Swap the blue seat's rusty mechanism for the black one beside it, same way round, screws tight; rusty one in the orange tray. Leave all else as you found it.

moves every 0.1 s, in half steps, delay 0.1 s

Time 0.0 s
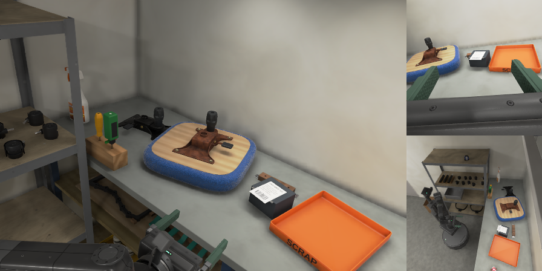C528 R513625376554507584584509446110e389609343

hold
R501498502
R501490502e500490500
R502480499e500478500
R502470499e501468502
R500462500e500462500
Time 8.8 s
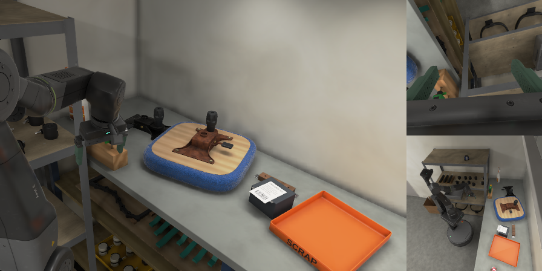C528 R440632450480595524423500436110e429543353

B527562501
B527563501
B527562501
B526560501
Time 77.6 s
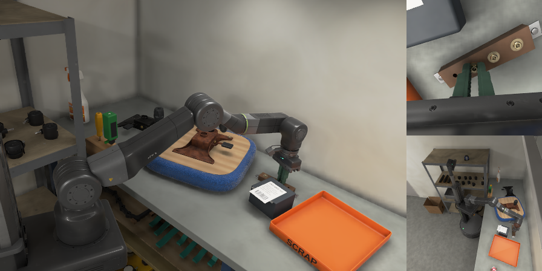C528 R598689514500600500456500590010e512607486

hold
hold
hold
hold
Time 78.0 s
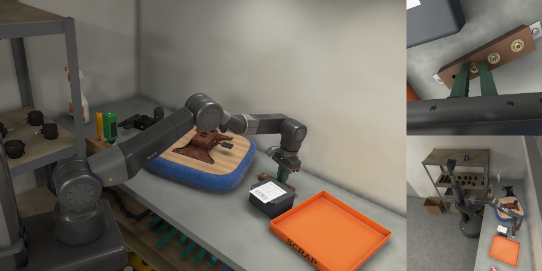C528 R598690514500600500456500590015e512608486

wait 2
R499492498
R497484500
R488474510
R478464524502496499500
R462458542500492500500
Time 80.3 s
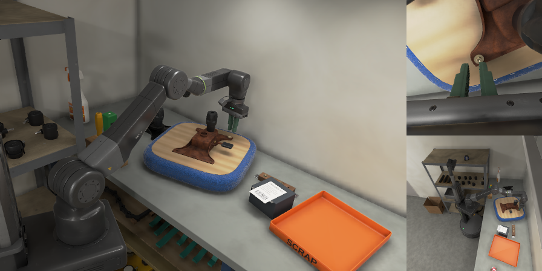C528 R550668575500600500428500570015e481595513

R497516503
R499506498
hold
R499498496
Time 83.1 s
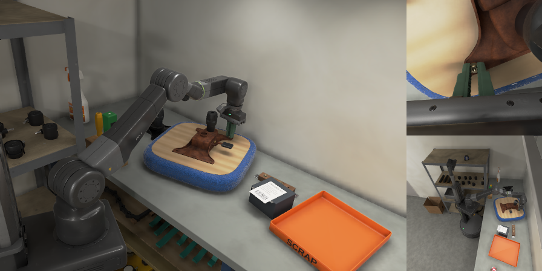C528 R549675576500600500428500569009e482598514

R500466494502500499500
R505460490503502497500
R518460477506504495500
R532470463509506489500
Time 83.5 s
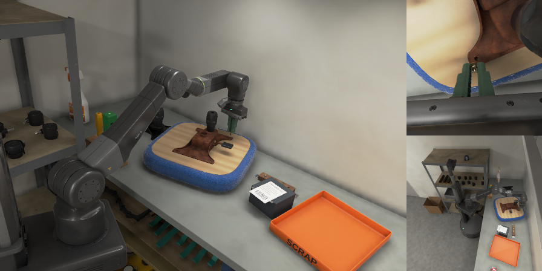C528 R550668575501600501428500570009e481595513

R549486446516510484500
R560500431519512482500
R568508422517514480500
R569510421514514483500
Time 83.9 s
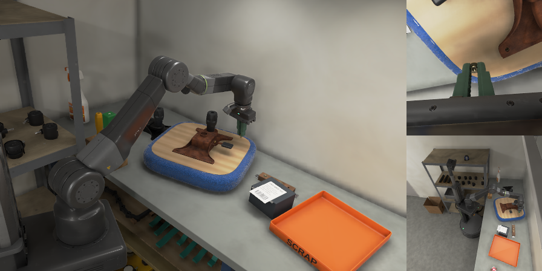C528 R562666562513598512434500575009e482585503

R568512422511514485500
R568514419508514491500
R565514419503514495500
R564514417500514500500
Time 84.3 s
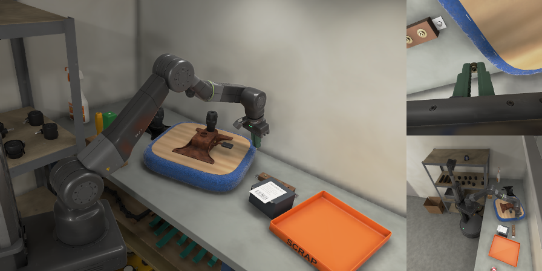C528 R577670545524596517442499582009e486580493

R562516416497514505500
R561518414493516511500
R560518416490516516500
R558518417488514520500
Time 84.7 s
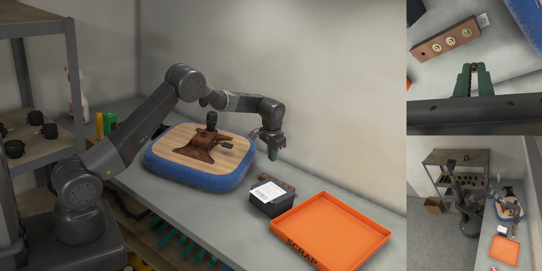C528 R590674527520597512452499588009e496585487

R554520421488512520500
R547522429490512522500
R534524445491510518500
R523526462493506514500
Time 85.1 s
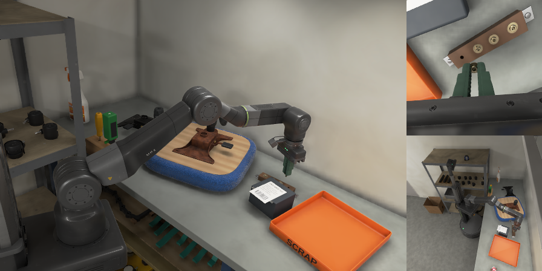C528 R602678511504600503461499592009e510601484

R510518481
R500514494
hold
R497500500
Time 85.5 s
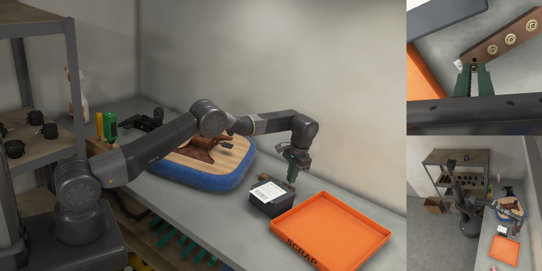C528 R604683507500600500462500593009e515611483

hold
hold
R497504500
R497510500
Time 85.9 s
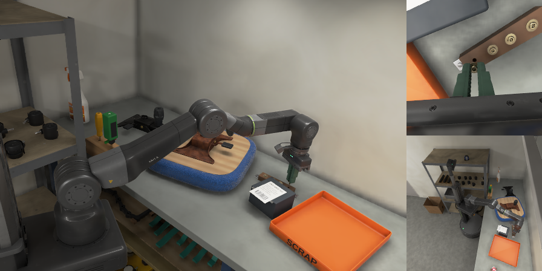C528 R605683508500600500462500593009e515611483

R497516500
R497518500
R497514500
R497508500
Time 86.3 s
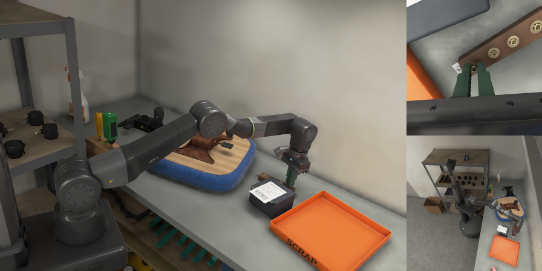C528 R604687508500600500462500593009e516612483

R497504500
hold
hold
hold
R499502498
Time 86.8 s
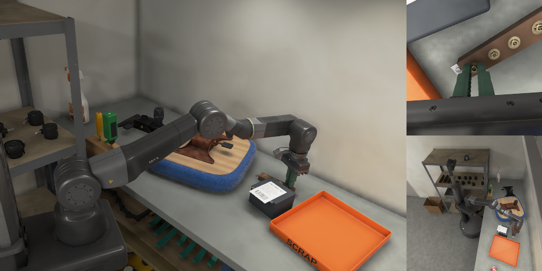C528 R604688508500600500462500593009e516612483

R499508498
R497510500
R497510500500500500506
hold
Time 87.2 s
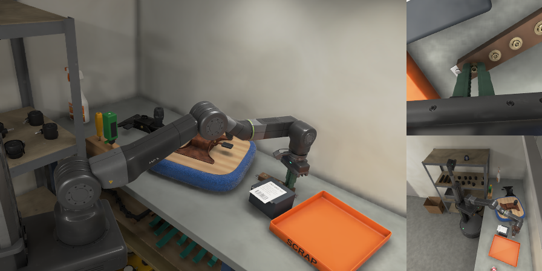C528 R604689508500600500462500593009e516613483

hold
hold
hold
hold
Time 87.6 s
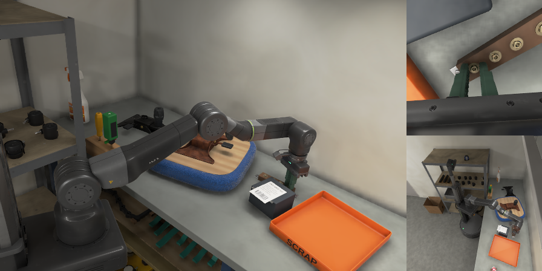C528 R604690508500600500462500593015e516614483

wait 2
R497492500
R494482500500500500540
R486462502500496500540
R474446503502492499540
R454432507502486496540
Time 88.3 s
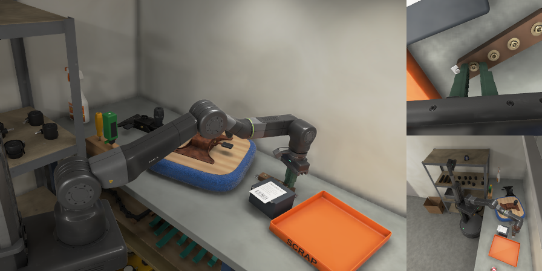C528 R603686508500600500461500592022e515611483

R434430511503478495540
R415436514503472495540
R406446516503470495540
R400454519505468493540
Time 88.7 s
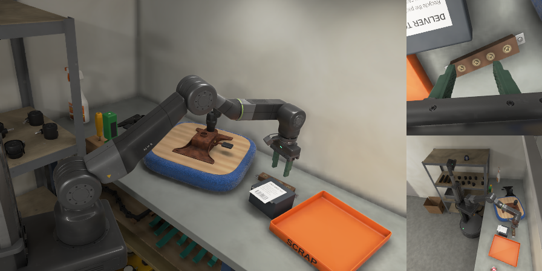C528 R590672510503600503447499585062e503589481

R399456517505466493524
R398458518505466493500
R398458518506466495500
R398458518507466496500
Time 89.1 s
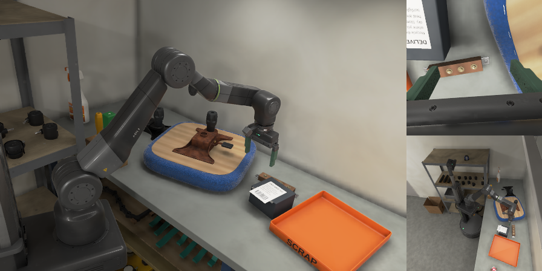C528 R569663515508599508428500569107e484569478

R398458518507468496500
R396460520507468496500
R396458520507466496500
R398458518507466496500
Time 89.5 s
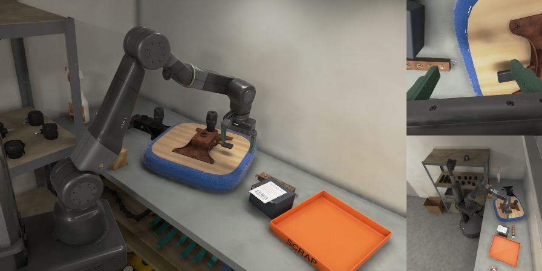C528 R546654519508598515413500549107e467556472

R398458518507466499500
R404462516507468499500
R415466514507472499500
R438474510506480500500
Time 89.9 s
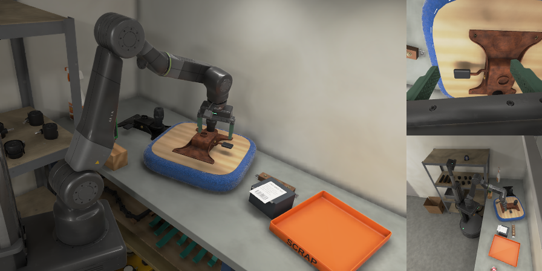C528 R525646523506597522403500525107e451549464

R461484507503488500500
R481492503
hold
R499500498
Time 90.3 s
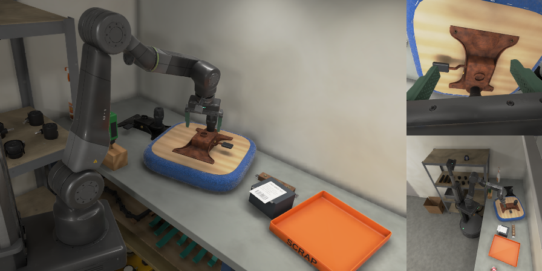C528 R515642525504597525401500515107e444546460

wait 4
R500500497
hold
hold
hold
R500504506504502499500
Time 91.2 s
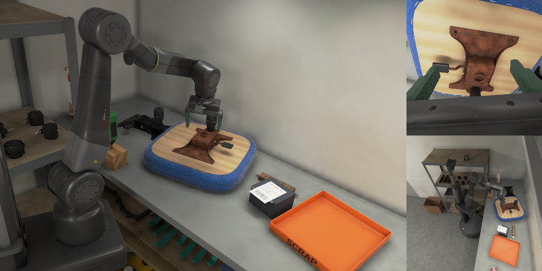C528 R515642525504597525401500515107e445546461

R500510516507504499500
R500518528512508498500
R502528540517510496500
R501536551522514495500
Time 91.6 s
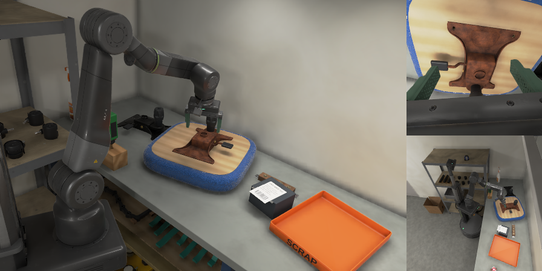C528 R515645529505595530402500519107e445547462

R501540560526516494500
R503542563526518491500
R503542560525518492500
R502536556523516493500
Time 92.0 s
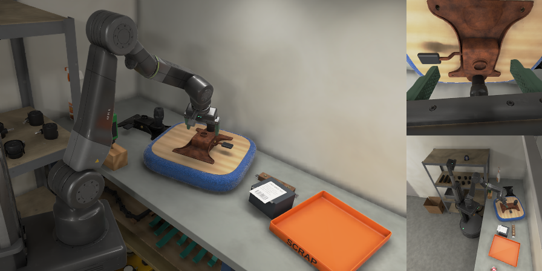C528 R516653541514588545405500530107e448549467

R502530546520512493500
R502522530515508493500
R500512518509506495500
R499504508
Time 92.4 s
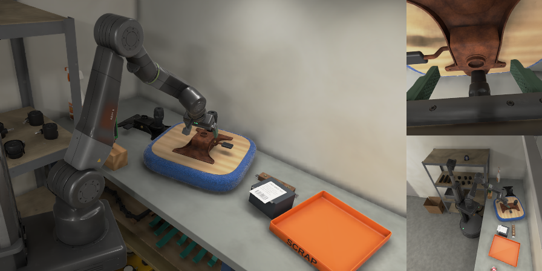C528 R517661551523580555408500539107e450551474

hold
hold
hold
R501504502
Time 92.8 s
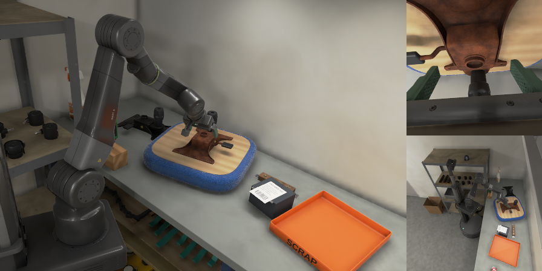C528 R517661553525579556408500540107e451552475

R504512507
R506524516
R509534524
R512540527
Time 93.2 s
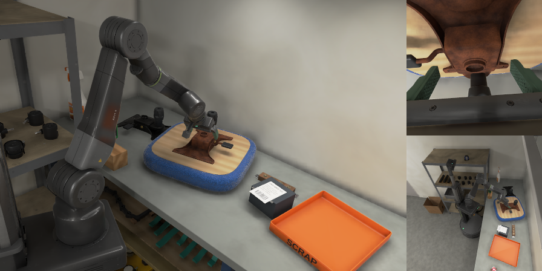C528 R518665556525579556408500540107e453553478

R512538527
R508532522
R506524516
R503514510
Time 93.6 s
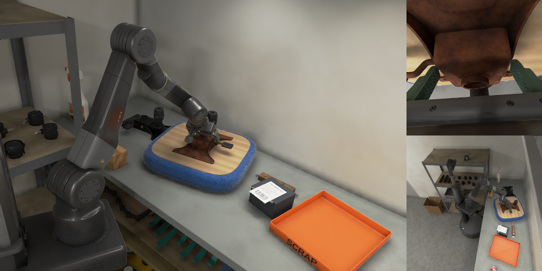C528 R521673561525579556408500540107e458558485

R501508504
hold
hold
R497498497500500500460
R497498497500500500460
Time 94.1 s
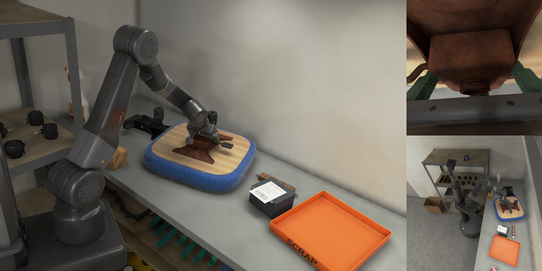C528 R521675563525579556408500540107e459560488

R499498498500500500460
R500498497501500502460
R500498497503500500490
R500498497501500502490
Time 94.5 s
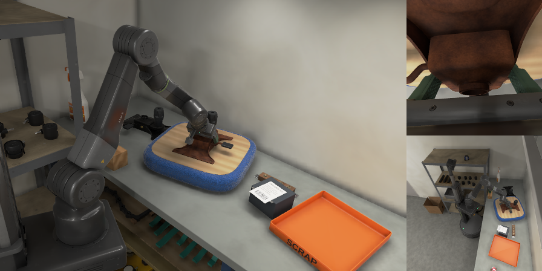C528 R521675563525579556408500540094e459560488

R500498497500500500490
hold
hold
hold
hold
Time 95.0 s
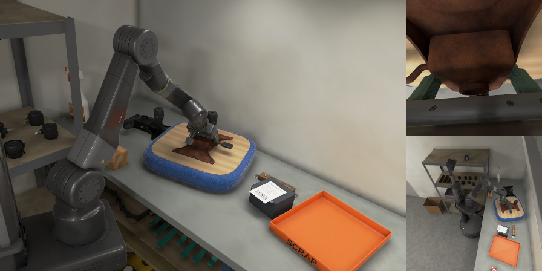C528 R521675562525579556408500540094e459560488

hold
R499494498
R499490498
R502482496
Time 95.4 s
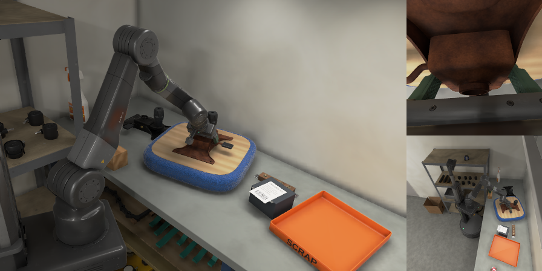C528 R521675562525579556408500540094e459560488

R508474491
R523466475503504500500
R540466458504506499500
R558468438503508497500
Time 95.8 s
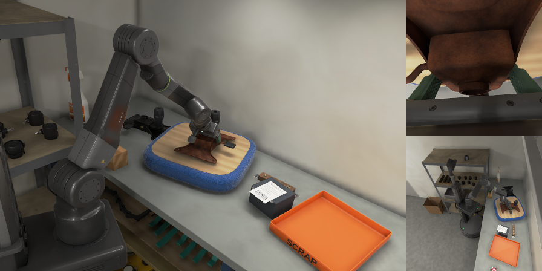C528 R525672559525580555409499542094e459559486

R569476426503510497500
R573484422503510497500
R576490423502510499500
R576490423502512499500
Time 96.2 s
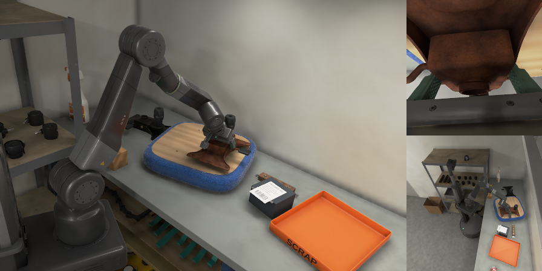C528 R540670544528580554412499547094e464558479

R576488423503512497500
R575490421503510497500
R575490421500510497500
R576490423500510497500
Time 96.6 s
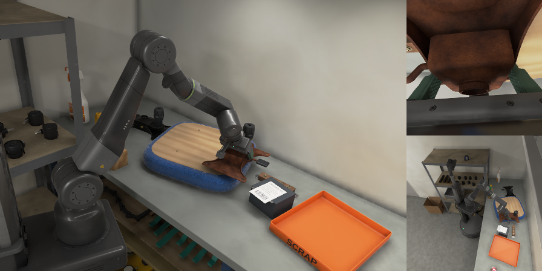C528 R557670528533579551416499554094e473560473

R575488424503510497500
R573490422503512497500
R573490422502512499500
R573488425500510497500
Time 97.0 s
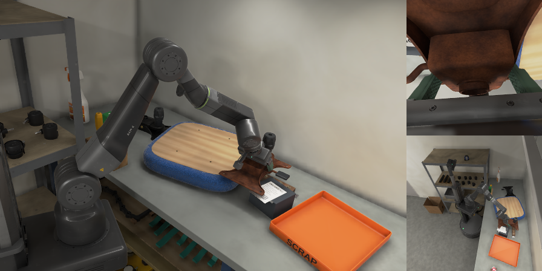C528 R574670511537580548421499561094e481563467

R575488424502510496500
R575490424502510496500
R573490422502510499500
R573490425502512499500
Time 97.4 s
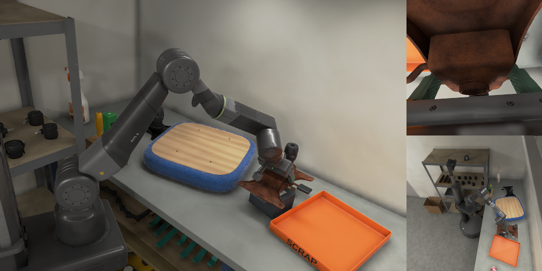C528 R591671495540580545425500567094e491568461

R573488425502512496500
R573488425502510496500
R573488425502510496500
R573492425500510497500
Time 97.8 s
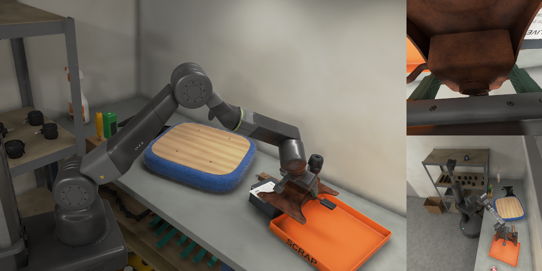C528 R608671478543580542431499572094e500575454

R568494429500510497500
R561502438502510496500
R548510452502508496500
R530512467
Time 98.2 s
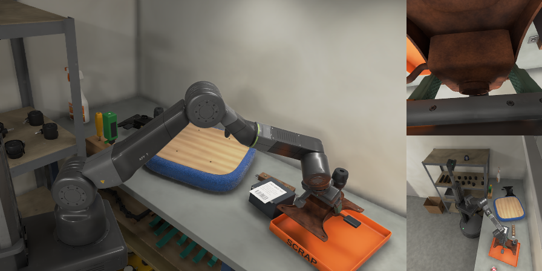C528 R623674464546580539437499577094e510585448

R514508483502502496500
R503498495
R497490500
hold
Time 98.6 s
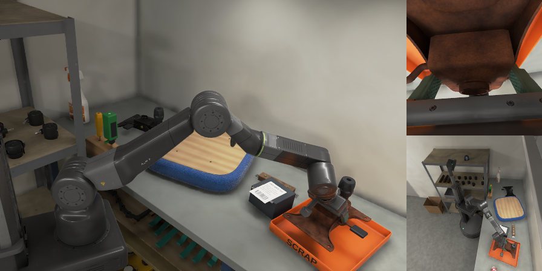C528 R627678460547580538438499578094e514590446

hold
hold
R496488501502500496500
R496492501
R496498498
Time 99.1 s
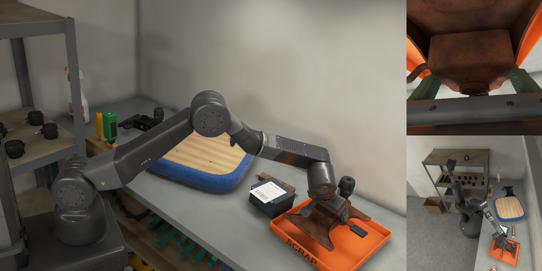C528 R627678460548579538438500578094e514590446

R496510498
R497522500
R496530501
R496532501502500496500
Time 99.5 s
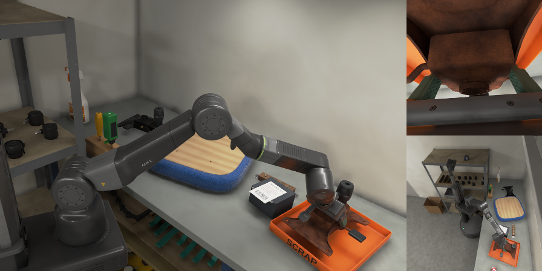C528 R627683460548579538438500578094e515592446

R497528500
R496518498
R494508500
R494498500
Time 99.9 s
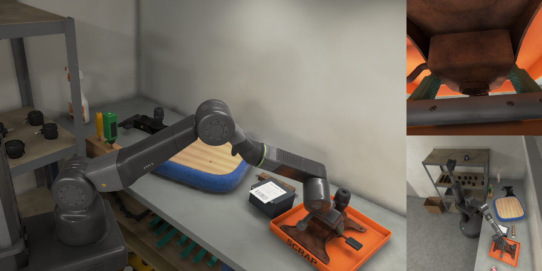C528 R627691460548579538438500578094e518596446

R497500503500500500511
hold
hold
hold
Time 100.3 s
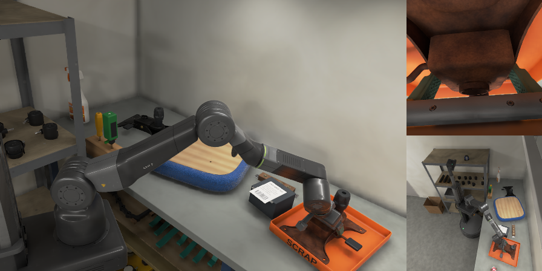C528 R627691461548579538438500578105e518597446

hold
hold
hold
hold
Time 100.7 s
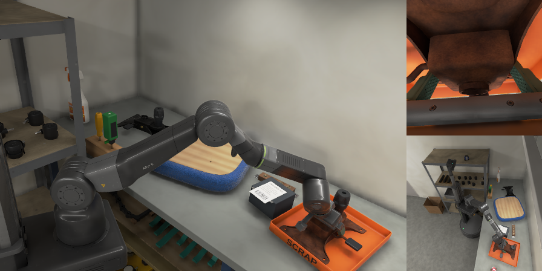C528 R627692461548579538438500578105e518597446

hold
hold
R496498501
R494496502
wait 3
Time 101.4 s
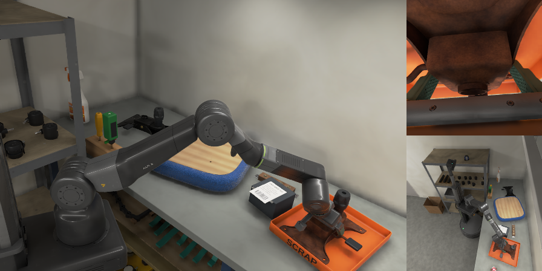C528 R627692461548579538438500578105e518597446

R492490496
R485478492
R475458482
R465444477
R456436482
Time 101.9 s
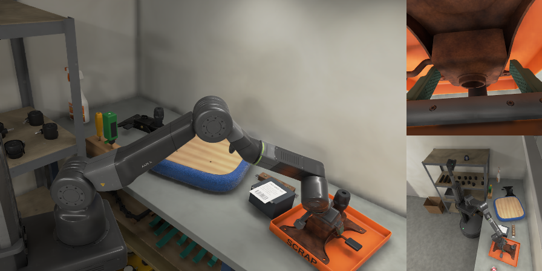C528 R624687459548579538438500578105e516592445

R448438494
R436450517498496501500
R426462539497494503500
R417474554495496504500
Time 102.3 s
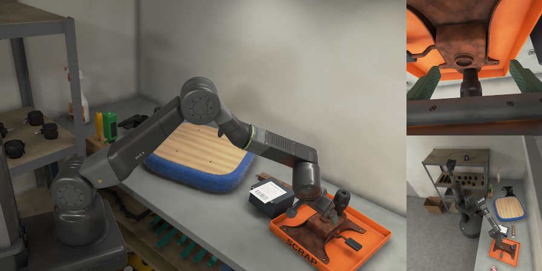C528 R613675458548579538437500578105e506579444

R412484564497496505500
R408490567497494505500
R408492567495494504500
R408492567495494504500
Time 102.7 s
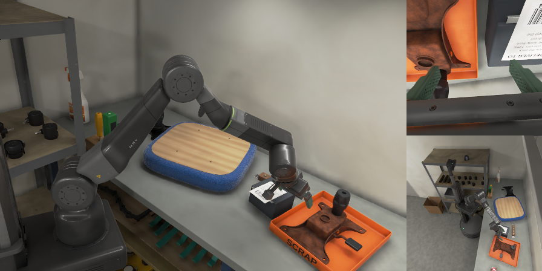C528 R595671471544581538434500575105e493568451

R408492567497494505500
R408492565497494505500
R408492565497494505500
R408492567495494504500
